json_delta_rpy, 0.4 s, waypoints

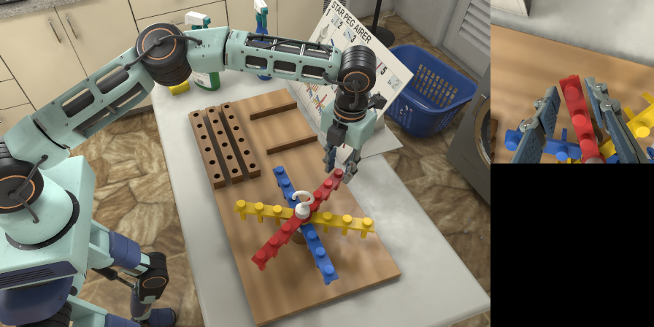R 685 23 135, 0 1 -100, 60 -80 -1, 38. Base. Camera 419 -509 843, 6 65 -76, 98 -18 -8

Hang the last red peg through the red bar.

{"arm": {"position": {"x": 0.0, "y": -0.1, "z": 3.1}, "grip": 0.43}, "base": {"forward": 0.0, "left": 0.1, "turn_left": 0.0}}
